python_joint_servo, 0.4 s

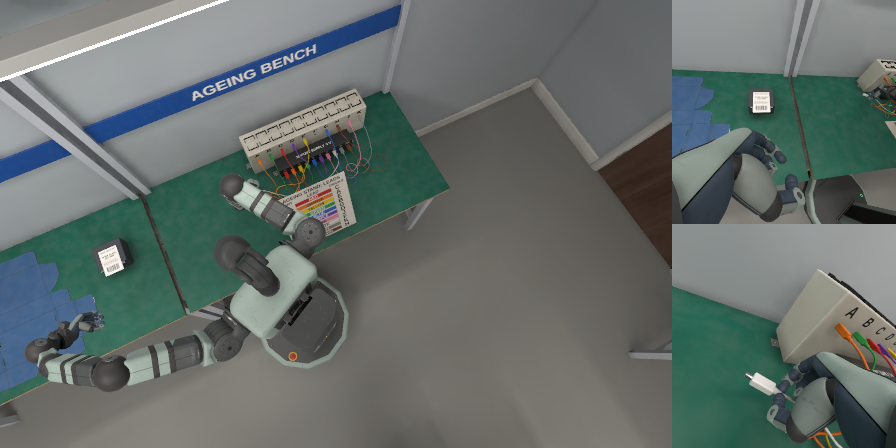R joints 104 -7 -2 102 30 21 82, 502 -289 850, 23 10 -97, 42 -91 0, 0, tips 14 31 90, 16 44 92, 6 37 54, -8 35 49. L joints 143 46 -15 68 -30 -79 4, 448 418 1151, -55 -59 -59, -81 18 56, 10, tips 14 -24 90, 14 -55 91, 6 -37 63, -8 -34 55. Torso joints 823. Base. Camera -192 38 2523, 16 -25 -95, -80 -61 2
right.servo_j([1.815, -0.120, -0.028, 1.776, 0.520, 0.363, 1.434])
right.gripper.move(0.000)
right.move_thumb(0.014, 0.031, 0.090)
right.move_index(0.016, 0.044, 0.092)
right.move_middle(0.006, 0.037, 0.054)
right.move_ring(-0.008, 0.035, 0.049)
left.servo_j([2.499, 0.805, -0.253, 1.179, -0.522, -1.386, 0.070])
left.gripper.move(0.010)
left.move_thumb(0.014, -0.024, 0.090)
left.move_index(0.014, -0.055, 0.091)
left.move_middle(0.006, -0.037, 0.063)
left.move_ring(-0.008, -0.034, 0.055)
torso.move(0.823)
base.move(0.000, 0.000, 0.000)

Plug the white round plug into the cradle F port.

right.servo_j([2.129, -0.052, -0.081, 2.056, 0.473, 0.309, 1.433])
right.move_thumb(0.015, 0.038, 0.087)
right.move_index(0.017, 0.037, 0.088)
right.move_middle(0.006, 0.037, 0.053)
right.move_ring(-0.008, 0.035, 0.048)
left.servo_j([2.499, 0.805, -0.252, 1.178, -0.522, -1.387, 0.071])
left.move_middle(0.006, -0.037, 0.062)
left.move_ring(-0.008, -0.034, 0.056)
